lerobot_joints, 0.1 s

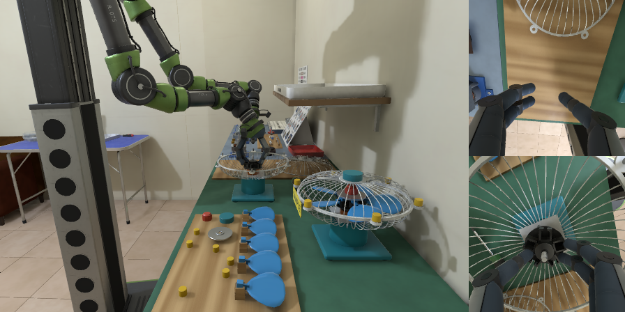R joints -30 5 83 -36 -69 -116, 499 -53 129, -2 -3 -100, -89 46 0, 42, tips 0 -30 145, 12 34 146, -12 25 145. L joints 13 20 65 37 -101 69, 557 266 143, 0 0 -100, -18 -98 1, 36, tips 0 27 146, 12 -26 146, -12 -26 147. Torso joints 831. Base. Camera 335 -1019 407, 10 96 -25, 99 -11 -3
{"right_j1.pos": -29.9, "right_j2.pos": 5.2, "right_j3.pos": 82.8, "right_j4.pos": -36.2, "right_j5.pos": -69.1, "right_j6.pos": -116.1, "right_grip.pos": 34, "right_thumb_x.pos": 0.0, "right_thumb_y.pos": -30.1, "right_thumb_z.pos": 144.6, "right_index_x.pos": 11.5, "right_index_y.pos": 34.1, "right_index_z.pos": 146.4, "right_middle_x.pos": -11.5, "right_middle_y.pos": 24.5, "right_middle_z.pos": 145.2, "left_j1.pos": 13.3, "left_j2.pos": 20.0, "left_j3.pos": 65.1, "left_j4.pos": 37.1, "left_j5.pos": -101.0, "left_j6.pos": 68.7, "left_grip.pos": 28, "left_thumb_x.pos": 0.0, "left_thumb_y.pos": 26.9, "left_thumb_z.pos": 145.8, "left_index_x.pos": 11.5, "left_index_y.pos": -26.1, "left_index_z.pos": 146.3, "left_middle_x.pos": -11.5, "left_middle_y.pos": -25.5, "left_middle_z.pos": 146.7, "t1.pos": 831.1, "forward.pos": 0.0, "left.pos": 0.0, "turn_left.pos": 0.0}

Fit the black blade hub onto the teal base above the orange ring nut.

{"right_j1.pos": -30.0, "right_j2.pos": 5.3, "right_j3.pos": 82.4, "right_j4.pos": -36.2, "right_j5.pos": -68.8, "right_j6.pos": -115.8, "right_grip.pos": 34, "right_thumb_x.pos": 0.0, "right_thumb_y.pos": -31.2, "right_thumb_z.pos": 144.7, "right_index_x.pos": 11.5, "right_index_y.pos": 35.3, "right_index_z.pos": 146.6, "right_middle_x.pos": -11.5, "right_middle_y.pos": 25.6, "right_middle_z.pos": 145.2, "left_j1.pos": 13.3, "left_j2.pos": 20.1, "left_j3.pos": 64.9, "left_j4.pos": 37.1, "left_j5.pos": -101.0, "left_j6.pos": 68.7, "left_grip.pos": 28, "left_thumb_x.pos": 0.0, "left_thumb_y.pos": 27.4, "left_thumb_z.pos": 145.7, "left_index_x.pos": 11.5, "left_index_y.pos": -25.4, "left_index_z.pos": 146.4, "left_middle_x.pos": -11.5, "left_middle_y.pos": -25.0, "left_middle_z.pos": 146.5, "t1.pos": 831.0, "forward.pos": 0.0, "left.pos": 0.0, "turn_left.pos": 0.0}
